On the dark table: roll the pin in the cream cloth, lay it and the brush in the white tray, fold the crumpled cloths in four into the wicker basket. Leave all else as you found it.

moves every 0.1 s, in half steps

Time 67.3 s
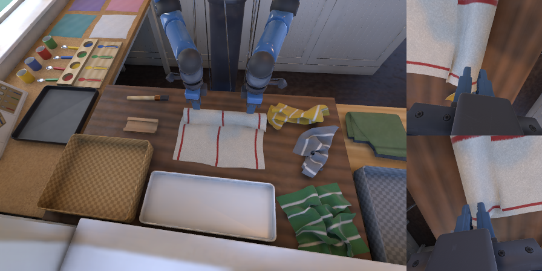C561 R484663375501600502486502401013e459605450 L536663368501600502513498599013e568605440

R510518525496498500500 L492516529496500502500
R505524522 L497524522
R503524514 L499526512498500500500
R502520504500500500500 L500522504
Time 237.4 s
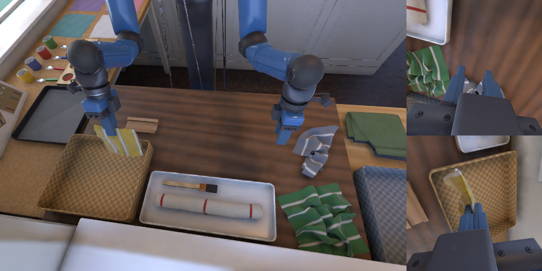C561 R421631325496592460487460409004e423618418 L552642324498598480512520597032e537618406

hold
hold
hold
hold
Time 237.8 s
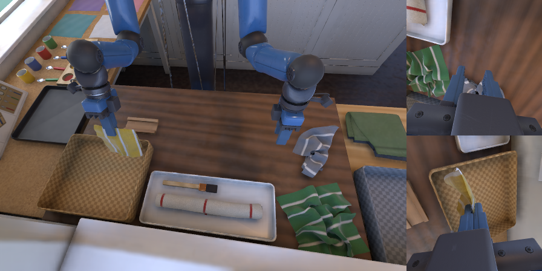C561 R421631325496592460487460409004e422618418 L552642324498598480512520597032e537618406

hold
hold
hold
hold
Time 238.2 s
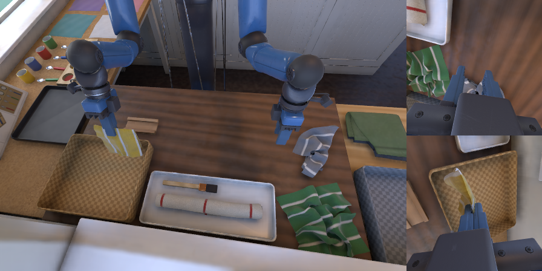C561 R421631325496592460487460409004e422618418 L552642324498598480512520597032e537618406

hold
hold
R489500493
R479500483
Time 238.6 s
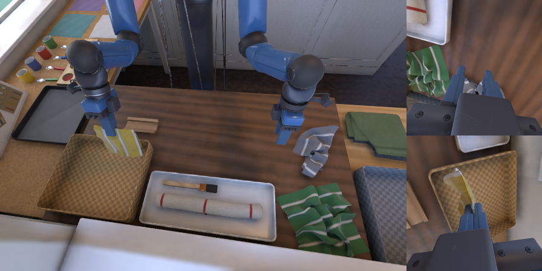C561 R420631325496592460487460409004e422618417 L552642324498598480512520597032e537618406

R468500474498500500500
R462500468496500500500
R458500465
R458500465498500500500
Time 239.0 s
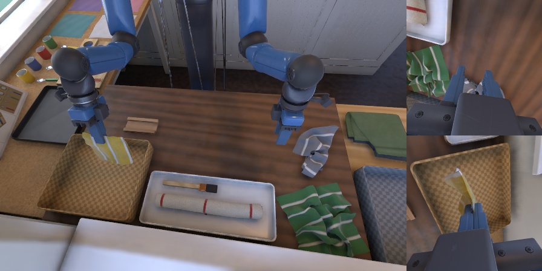C561 R412631318496591459487459410004e419615413 L552642324498598480512520597032e537618406

R456500465496500502500
R456500465
R458498465496500500500
R458498465496500500500
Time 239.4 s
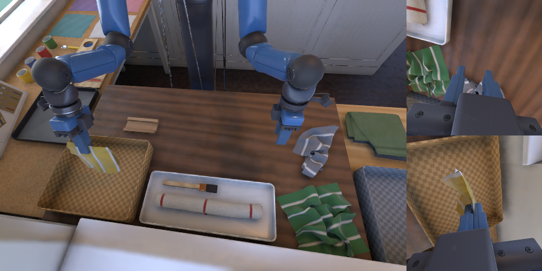C561 R402631310495590457487457411004e415612407 L552642324498598480512520597032e537618406

R458500467
R456500465498500502500
R456500465496500502500
R458500467496500500500
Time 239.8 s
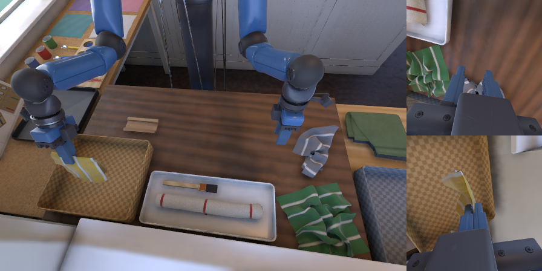C561 R393631302494589456488455411004e411608401 L552642324498598480512520597032e537618406

R458500465
R458500465496500500500
R462506464
R464512464496500502500
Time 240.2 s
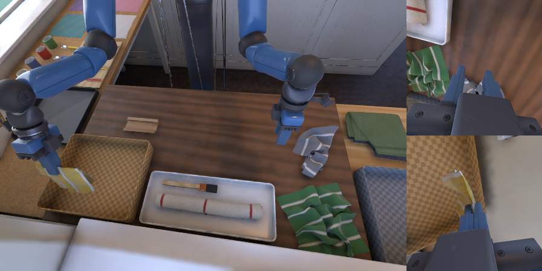C561 R383632294495588454488453412004e406603396 L552642324498598480512520597032e537618406

R467518462
R471524462496500500500
R471526462496500500500
R473526462496500500500
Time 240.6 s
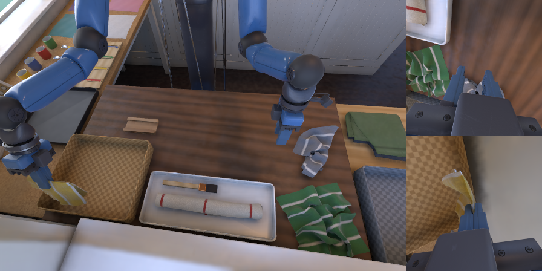C561 R377638286494587452488451413004e403596390 L552642324498598480512520597032e537618406

R480532469494500500500
R487538479494500500500
R493536486494500502500
R498524494494500502500
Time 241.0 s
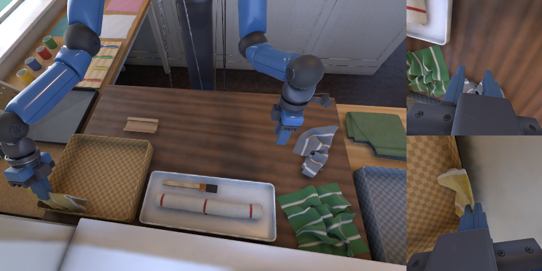C561 R373645280494585448488448415004e401592387 L552642324498598480512520597032e537618406

R502514500
hold
R500500500
hold
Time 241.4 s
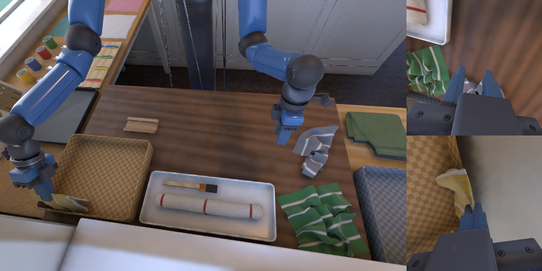C561 R373647280494585447489447416004e401593387 L552642324498598480512520597032e537618406

hold
hold
hold
hold
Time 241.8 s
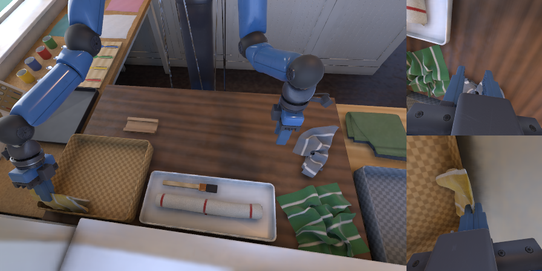C561 R373647280494585447489447416004e401592387 L552642324498598480512520597032e537618406

R500502504
R501506508
R501512512498500500500
R499514516496500500500
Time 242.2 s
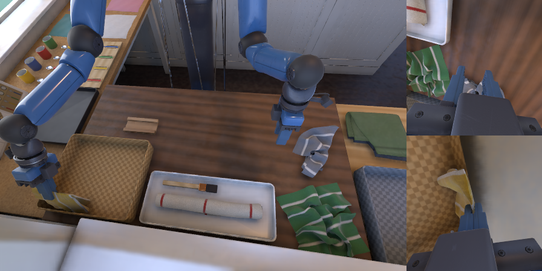C561 R374649282494584447489446416004e401594389 L552642324498598480512520597032e537618406

R499518518496500500500
R501516518496500500500
R501516518496500500500
R501516518496500500500
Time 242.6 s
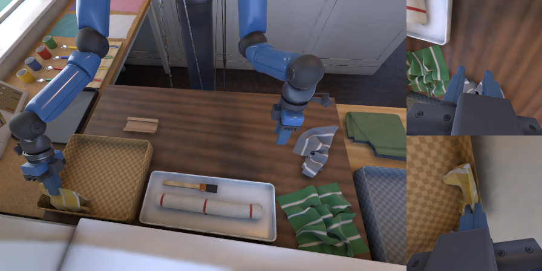C561 R373653286493583444489444418004e402600394 L552642324498598480512520597032e537618406

R503516520496500500500
R503514520
R503514518496500500500
R501514518
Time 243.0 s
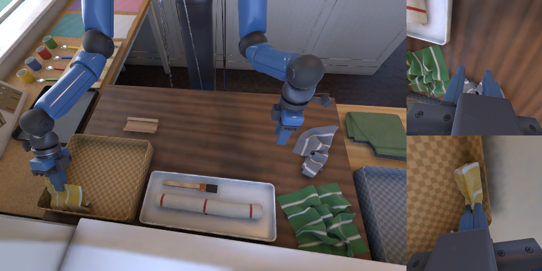C561 R374656290493581442489442420004e403605399 L552642324498598480512520597032e537618406

R501516520496500500500
R501514520496500500500
R503516520496500500500
R503512518
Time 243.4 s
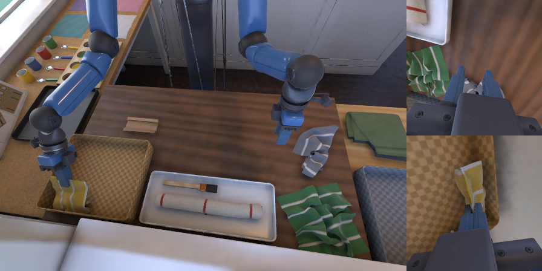C561 R375660294493580440489439421004e405609404 L552642324498598480512520597032e537618406

R501510514498500500500
R501508510498500500500
R500504506
hold
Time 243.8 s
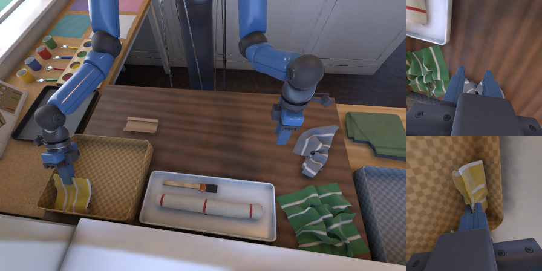C561 R375661296493579439489439422004e405611407 L552642324498598480512520597032e537618406

hold
hold
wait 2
R498500500
hold
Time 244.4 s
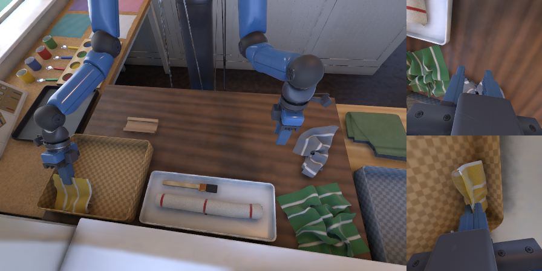C561 R374661296493579439489439422004e405611407 L552642324498598480512520597032e537618406

hold
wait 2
R500502504
R501506510498500500500
R503510514
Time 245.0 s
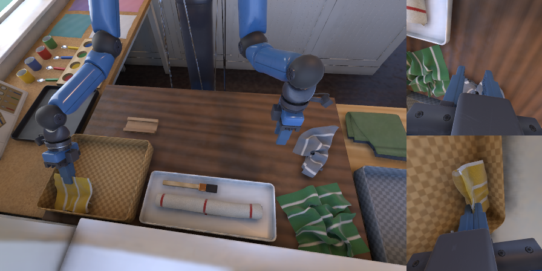C561 R375662297493579439489438422004e406611408 L552642324498598480512520597032e537618406

R503514518498500500500
R503514518496500502500
R503516520
R503514518496500500500
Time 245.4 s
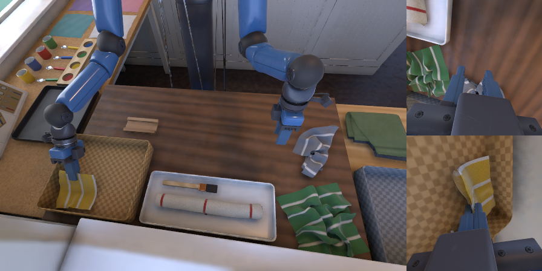C561 R375666301492577437489437423004e407614413 L552642324498598480512520597032e537618406

R503516518
R503516518
R503516518
R501516518
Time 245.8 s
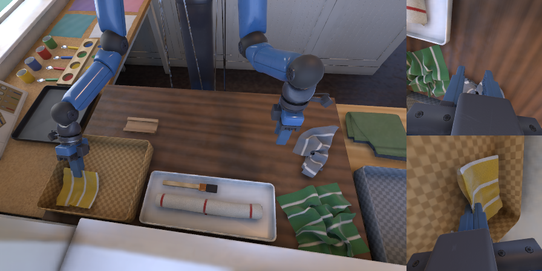C561 R376669305492577436489436424004e408616417 L552642324498598480512520597032e537618406

R501516518
R501516514
R501510510
hold
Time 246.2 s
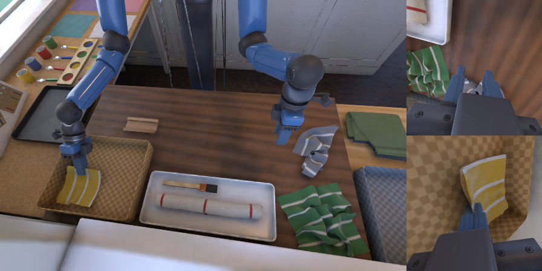C561 R376672308492577436489436424004e409617419 L552642324498598480512520597032e537618406

hold
R500500500
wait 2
R500502504
R501504508
R503504508
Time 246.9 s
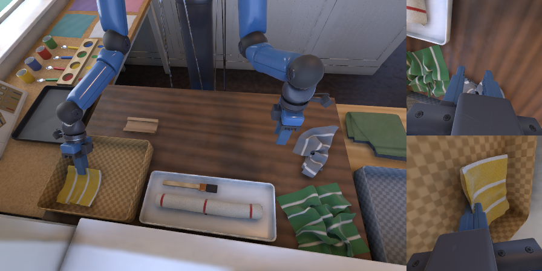C561 R376673309492577436489436424004e409618420 L552642324498598480512520597032e537618406

R503504508498498500500
hold
hold
hold
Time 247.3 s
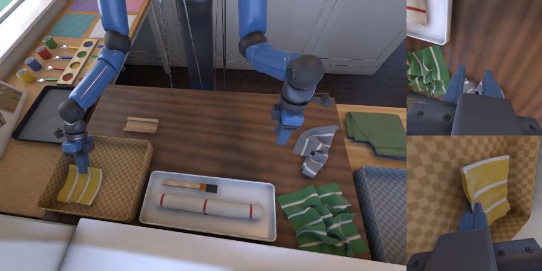C561 R376673310493576436490435424004e409618421 L552642324498598480512520597032e537618406

hold
hold
R498498500500502500510
R498496500502502500520
R500492506
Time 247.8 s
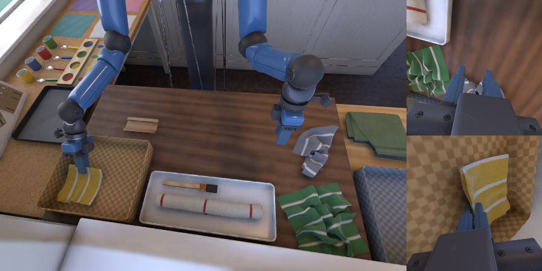C561 R376673310492577436489436424013e409618421 L552642324498598480512520597032e537618406

R503488514502500502519
R503488520504500500500
R503486520504500500500
R501486518504500500500
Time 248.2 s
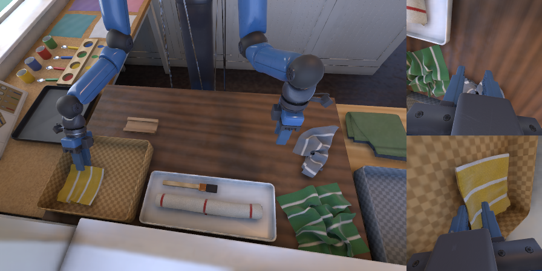C561 R377670314492578438489438422026e410619424 L552642324498598480512520597032e537618406

R501486516504500500500
R501486516504500500500
R501484516506500500503
R501482512506500500500
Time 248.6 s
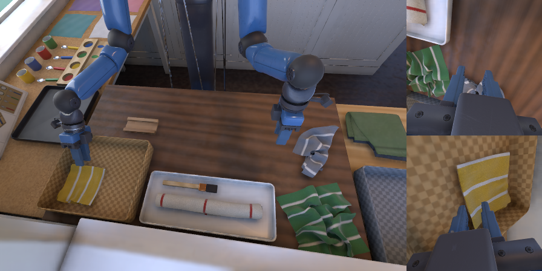C561 R377667317492581441489441420026e411620426 L552642324498598480512520597032e537618406

R503480508506500500504
R502478506508500497500
R500478506508500497500
R500480506508500499500
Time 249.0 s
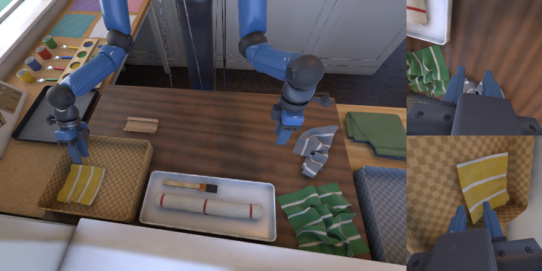C561 R377662318493584446488445417030e410620425 L552642324498598480512520597032e537618406

R500478506506500500500
R500478506506500500500
R501478508508500499503
R503478508508500499500
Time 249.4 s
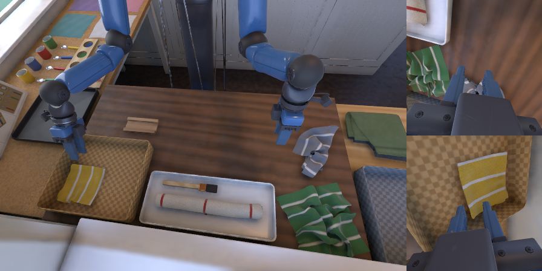C561 R378657320493587450488450414030e410619423 L552642324498598480512520597032e537618406

R502480506508500497500
R500484504
R498488504504500500503
R500494502
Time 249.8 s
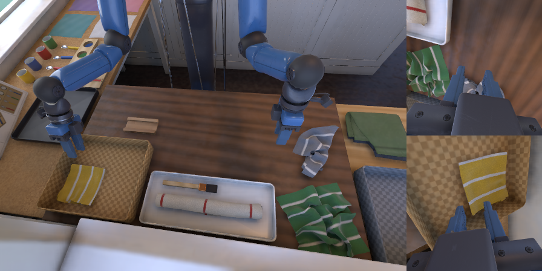C561 R378654321494588454488453412033e409618421 L552642324498598480512520597032e537618406

hold
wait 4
B500501500
B499507500
R500498502 B498515500
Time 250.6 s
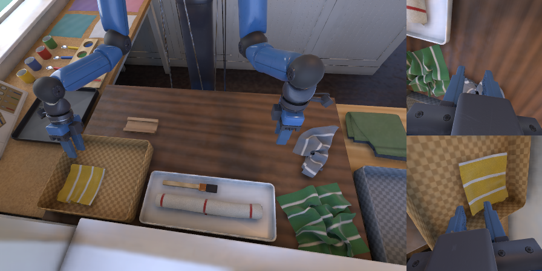C561 R378654321494588454488453412033e410618421 L552642324498598480512520597032e538618406

B497524500
B497531500
B496537500
B495543500
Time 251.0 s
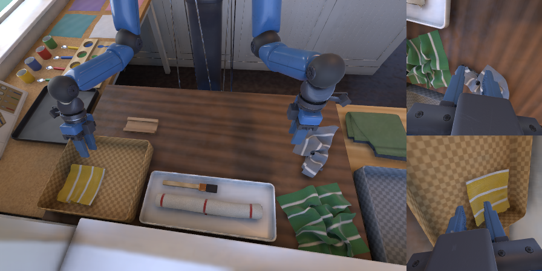C561 R391654321494588454488453412033e423618421 L565642323498598480512520597032e551618406

B495548500
B495551499
B494553499
B493556500
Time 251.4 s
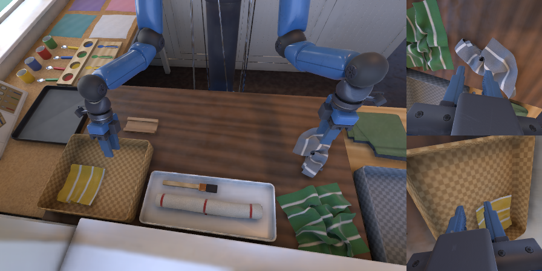C561 R414654320494588454488453412033e445618421 L588642323498598480512520597032e573618405

B493557500
B494556500
B494555500
B494552500
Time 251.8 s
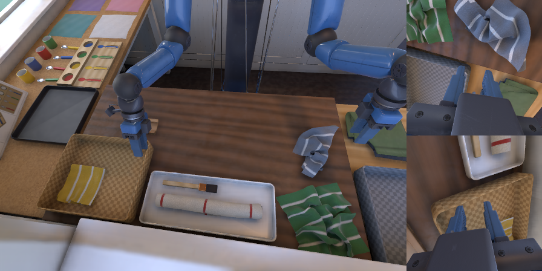C561 R439654320494588454488453412033e471618420 L613642322498598480512520597032e598618405

B494549500
B495544500
B496538500
B497531500
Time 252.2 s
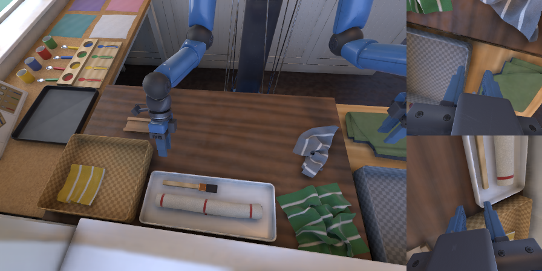C561 R459654320494588454488453412033e491618420 L633642322498598480512520597032e618618405

B497524500
B498517500
B499509500
hold
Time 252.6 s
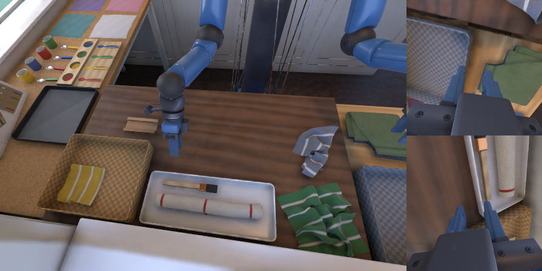C561 R467654319494588454488453412033e499618420 L641642322498598480512520597032e626618404

hold
R514500503504494502500 L492500507500494500500
R538498505508488503500 L493504511500486502500
R565494508512482505500 L491508517500478506500
